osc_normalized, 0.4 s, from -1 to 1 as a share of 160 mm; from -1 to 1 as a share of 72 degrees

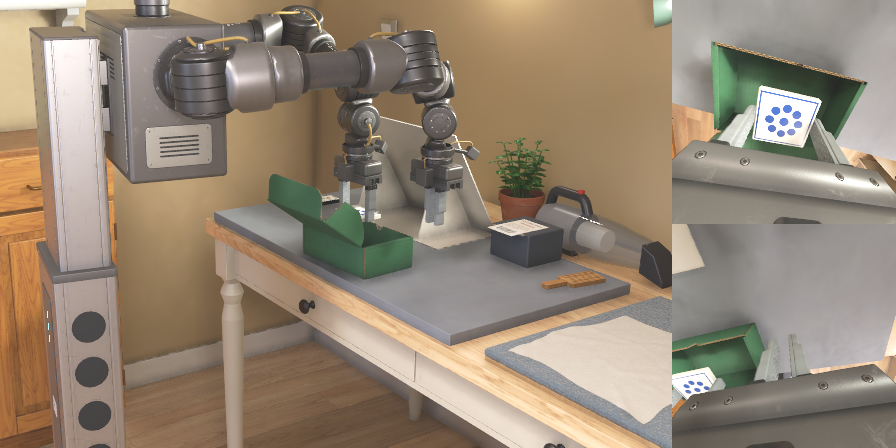R 606 -100 155, 0 0 -100, 24 -97 0, 15. L 500 56 137, 0 0 -100, 25 -97 0, 74. Base. Camera -375 -1781 733, 39 87 -29, 91 -41 1

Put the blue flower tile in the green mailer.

[0.000, 0.000, 0.000, 0.000, 0.000, 0.000, 0.73, 0.012, 0.017, -0.222, 0.000, 0.000, -0.004, -0.17, 0.000, 0.000, 0.000]
